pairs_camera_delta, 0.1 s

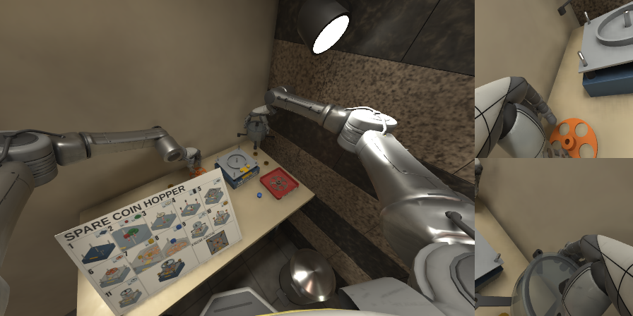R 101 -153 850, 0 72 70, -82 -39 41, 104, tips 9 -12 130, 26 114 132, 7 111 136, -11 112 131. L -208 47 805, 0 72 70, -29 67 -69, 24, tips 14 -23 134, 16 -79 135, 7 -47 80, -11 -44 71. Base. Head -10 44. Camera 646, 0 -72 -70

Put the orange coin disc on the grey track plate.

R: position x=+0 y=+0 z=+0 grip=-10 thumb thumb_x=-6 thumb_y=+10 thumb_z=+1 index index_x=-1 index_y=-12 index_z=+4 middle middle_x=+0 middle_y=-11 middle_z=+1 ring ring_x=+0 ring_y=+0 ring_z=+0 | L: position x=+0 y=+14 z=+15 grip=-8 thumb thumb_x=+0 thumb_y=-5 thumb_z=-1 index index_x=+0 index_y=+4 index_z=-1 middle middle_x=+0 middle_y=+0 middle_z=+0 ring ring_x=+0 ring_y=+0 ring_z=+0 | base forward=+0 left=+0 turn_left=+0.0 | head pan=+0.0 tilt=+0.1
